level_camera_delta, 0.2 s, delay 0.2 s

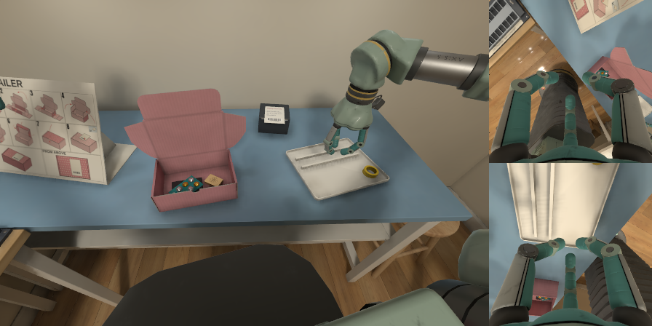R 261 380 427, 0 100 0, -5 0 -100, 21, tips 0 -19 147, 16 9 147, -16 9 147. L -401 168 261, -4 99 17, 9 -16 98, 44, tips 0 30 147, 25 -15 147, -26 -15 147. Base. Head -15 46. Camera 513, 0 72 70, 100 0 0

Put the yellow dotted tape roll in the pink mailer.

R562510512500507500499t500500500i499500500m500501500 L500500500500500500501i501500500m499500500 B500500500
